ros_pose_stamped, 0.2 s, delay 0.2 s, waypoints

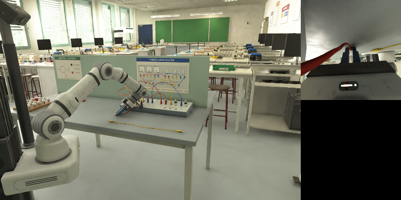R 434 377 15, -77 -5 -64, 7 -100 0, 10. Base. Camera 260 -1012 525, 27 92 -29, 96 -29 -3
pose: {position: {x: 0.4337, y: 0.3770, z: 0.0153}, orientation: {x: 0.904, y: 0.032, z: -0.425, w: 0.015}}
gripper: {position: 0.0104}
base: {forward: 0.0000, left: 0.0000, turn_left: 0.000}

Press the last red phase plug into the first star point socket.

pose: {position: {x: 0.4528, y: 0.3713, z: 0.0753}, orientation: {x: 0.938, y: 0.125, z: -0.322, w: -0.022}}
gripper: {position: 0.0001}
base: {forward: 0.0000, left: 0.0001, turn_left: 0.000}
